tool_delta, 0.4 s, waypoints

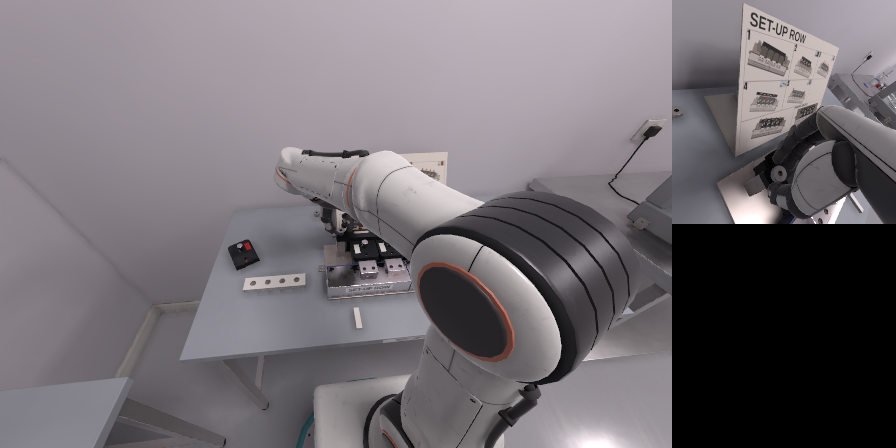R 15 501 535, 0 100 0, 81 0 58, 29, tips 20 41 177, 34 91 178, 9 92 178, -14 57 89, -31 56 83. Base. Head -6 42. Camera 1457, 0 67 74, 100 0 0

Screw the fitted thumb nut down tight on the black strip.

R501499501501501500492t501505500i500495500m500495500r500500505l501500502 B500500500
